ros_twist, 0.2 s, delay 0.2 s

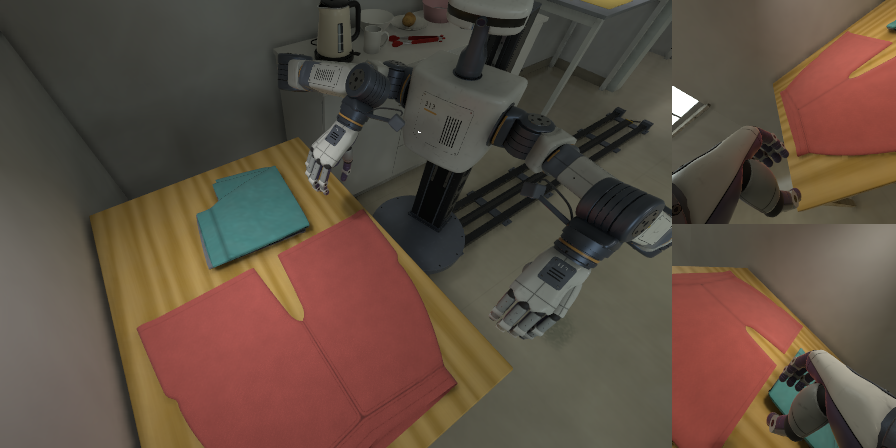R 546 -59 179, 0 0 -100, 99 -11 0, 46, tips 15 17 124, 21 77 126, 4 78 125, -12 78 122, -28 81 109. L 576 377 183, 0 0 -100, -99 11 0, 46, tips 15 -17 125, 21 -77 126, 4 -78 125, -12 -78 122, -27 -81 109. Base. Camera 950 292 706, -47 -40 -79, -66 75 1

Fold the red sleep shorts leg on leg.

right_twist: {linear: {x: -0.056, y: 0.049, z: -0.091}, angular: {x: -0.02, y: 0.03, z: -0.14}}
right_gripper: {position: 0.044}
right_thumb: {thumb_x: -0.002, thumb_y: -0.058, thumb_z: 0.011}
right_index: {index_x: 0.000, index_y: 0.033, index_z: 0.008}
right_middle: {middle_x: 0.000, middle_y: 0.010, middle_z: -0.001}
right_ring: {ring_x: 0.000, ring_y: 0.000, ring_z: 0.000}
right_little: {little_x: 0.000, little_y: 0.000, little_z: 0.000}
left_twist: {linear: {x: 0.105, y: -0.019, z: -0.092}, angular: {x: 0.00, y: -0.01, z: -0.14}}
left_gripper: {position: 0.044}
left_thumb: {thumb_x: -0.002, thumb_y: 0.045, thumb_z: 0.004}
left_index: {index_x: 0.000, index_y: -0.030, index_z: 0.004}
left_middle: {middle_x: 0.000, middle_y: -0.013, middle_z: 0.002}
left_ring: {ring_x: 0.000, ring_y: 0.000, ring_z: 0.000}
left_little: {little_x: 0.000, little_y: 0.000, little_z: 0.000}
cmd_vel: {linear: {x: 0.000, y: 0.000}, angular: {z: 0.00}}
